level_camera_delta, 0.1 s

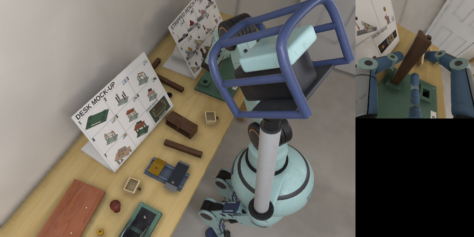R 251 1038 1242, 38 25 89, 91 5 -41, 48, tips 0 -32 147, 27 16 147, -28 16 147. Base. Camera 1167, 0 80 59, 100 -1 0

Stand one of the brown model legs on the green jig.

R491494482500501502502t500500500i501500500m500500500 B500500500
